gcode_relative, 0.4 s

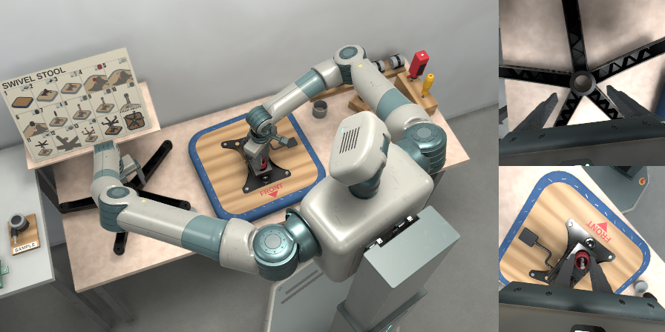R 506 -21 130, 0 0 -100, -32 95 0, 34. L 713 419 90, 0 0 -100, 1 -100 0, 122. Base. Camera -286 512 1784, 42 -26 -87, -58 -82 -4

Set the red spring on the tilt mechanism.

T1 G91 G1 X-0.7 Y-0.4 Z-0.4 A0.0 B0.0 C0.0 S54.1
